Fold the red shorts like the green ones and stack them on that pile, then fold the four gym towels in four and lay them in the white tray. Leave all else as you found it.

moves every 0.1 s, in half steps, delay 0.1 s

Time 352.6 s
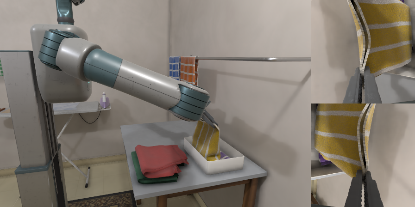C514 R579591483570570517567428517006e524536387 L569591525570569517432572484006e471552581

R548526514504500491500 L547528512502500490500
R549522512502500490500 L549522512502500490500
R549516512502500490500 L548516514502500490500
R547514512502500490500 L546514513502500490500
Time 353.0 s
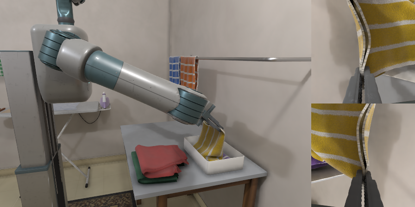C514 R588596485573566518564425516006e523539390 L578596527573565518436576485006e471554579

R541514511 L541514511
R534518508 L535518509e515494485
R527524507 L527524507e515494485
R522528505 L522528505500500500500
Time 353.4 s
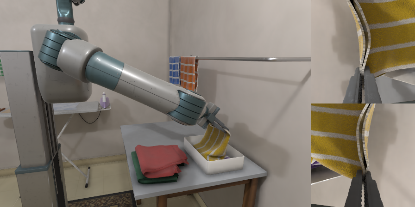C514 R596599487576563518561422515006e523541394 L585599529576562519439578485006e473555576

R517530505500500500500 L515530504
R512530503 L512528503499500502500
R506522501 L507520503
L502510501
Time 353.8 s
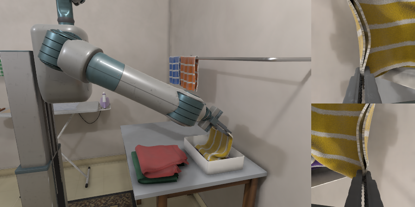C514 R599604488576563518561422515006e522543397 L589604530576563519439578485006e474555574

R500502500
hold
hold
hold
hold
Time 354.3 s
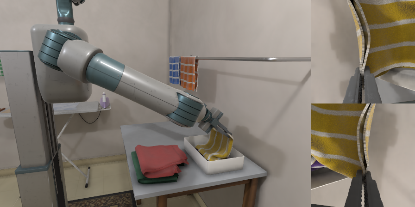C514 R600605488576563518561422515006e522543397 L589605530575563518439577485006e474556573

hold
R498498499 L500500500
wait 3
R492490499 L492490499501500498500
R486480496 L486478496
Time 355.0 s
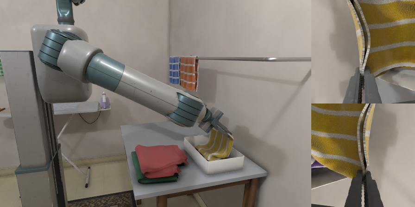C514 R600605488576563518561422515006e522543397 L590605530575563518439577485006e474555573

R480470496e508478491 L478468495
R476464496 L474464495
R472460494499500502500 L472460494
R468458493 L468458493
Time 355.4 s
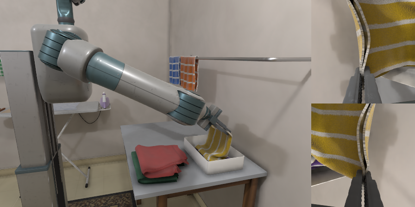C514 R598601487576563518561422515006e523541395 L587601530576563519439578485006e473555575

R465454491498500504500 L466454492499500502500
R461454490500500504500 L463454491498500504500
R459452489499500506500 L459452489498500506500
R457452488499500506500 L457452488499500506500
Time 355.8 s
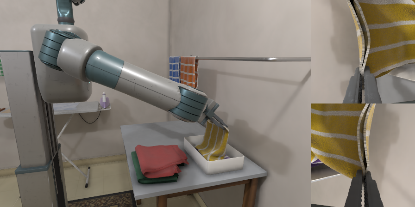C514 R592593486575564518562423515006e524537392 L582593529575563518438577485006e473552578

R455452487498500506500 L455452487499500506500
R454456487498500506500 L455454489499500506500
R451456488498500506500 L451456488498500506500
R451456488498500506500 L449456487498500506500
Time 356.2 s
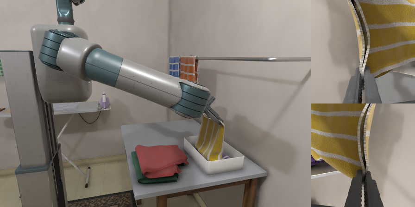C514 R585585484572567518565426516006e525533388 L575585527573566518436575484006e473549581

R451464488e507472490 L449464487
R451476488498500506500 L451474488500500504500
R453490488 L453488488500500504500
R455498489498500504500 L455498487500500504500e499494506
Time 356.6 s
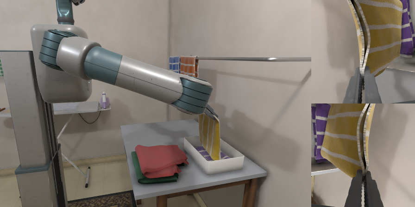C514 R577578483570569518567427516006e526529386 L566578525571568517434573484006e472548583

R457506488500500504500 L457506488498500504500
R461510490 L463510491498500504500
R475508493 L475508493
R486506496
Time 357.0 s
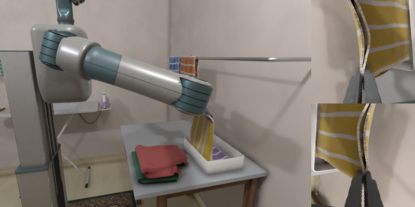C514 R570579481569570518568429517006e525530384 L559578523570570516432572484006e471548585

hold
hold
hold
hold
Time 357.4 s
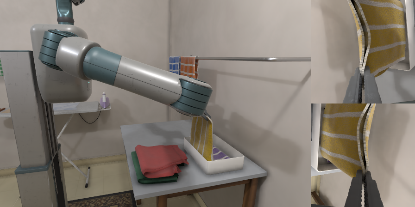C514 R568579480569571517569429517006e525531384 L558579523569570516432571483006e471548585

hold
hold
R496510498 L496512498
R494522498 L496524498
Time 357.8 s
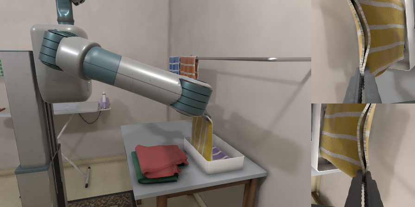C514 R568579480569571517569429517006e525531384 L558579523569570516432571483006e471548585

R494532498 L494534499501498503500
R496536498498502499500 L496536500
R498536499 L496536498
R500536500 L500536500
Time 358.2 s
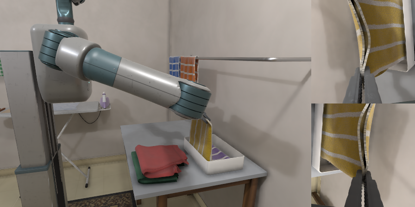C514 R568583480569571517569429517006e524533384 L557584523568571517431571483006e470550584

R511532505 L512534503
R525528508 L523530508
R536518511501500498500 L537520509501500498500
R545510513502500496500 L545510513502500496500
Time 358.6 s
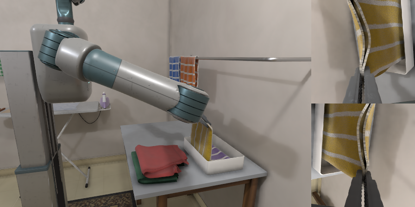C514 R570589481569571516569429517006e523536385 L559589523568571517431570483006e469553583

R549504512e507490514 L551504513501500494500
R551502513502498494500e507488514 L551500513501500494500
R554502512501500494500 L553502514501500494500
R555502515501500492500 L553502514502502494500
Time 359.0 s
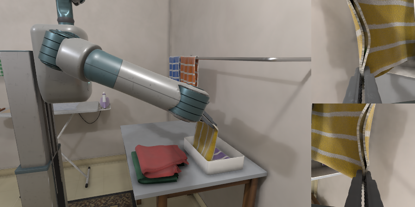C514 R578590483570569517567428516006e524536387 L568591525570569518433572483006e471552581

R555504515501500492500 L553504514503502493500
R553506514503500493500 L553506514501500492500
R547512512503500493500 L548512514501500492500
R542518509503500493500 L543518512501500492500
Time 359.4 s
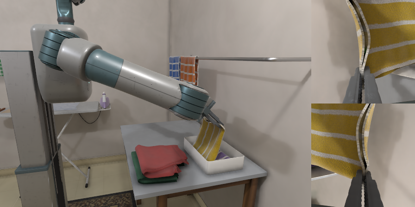C514 R588591485573566517564425516006e524536391 L577591527573566518435575485006e473552579

R535526509501500492500 L535526509503500493500
R529534508501500492500 L532534507503500493500
R525538507 L527538507
R524538506 L523538508e508502486
